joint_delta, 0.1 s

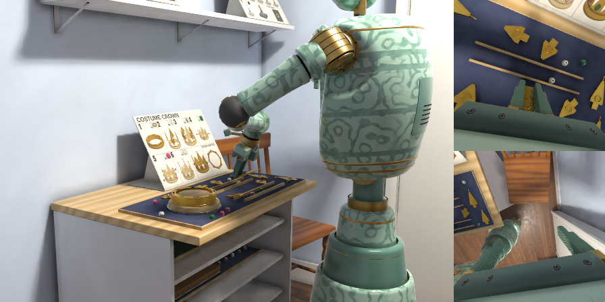R joints 50 86 -25 115 150 -140 83, 351 -448 370, 0 0 -100, 0 -100 0, 110. L joints 59 27 -90 102 60 -92 -65, 451 81 67, 38 -2 -92, 9 -99 5, 19. Torso joints 370. Base. Camera -443 1532 438, 54 -83 -17, -84 -54 0

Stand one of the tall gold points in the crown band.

L497460513469560395637481 B500500500
